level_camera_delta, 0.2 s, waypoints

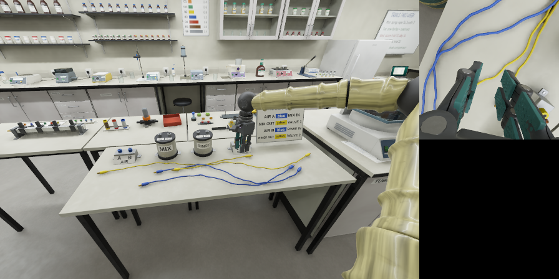R 163 456 659, 0 100 -2, -40 2 91, 32. Base. Head -20 32. Camera 601, 0 53 85, 100 0 0

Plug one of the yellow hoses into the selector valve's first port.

R534525546501512499500 B500500500 E500500
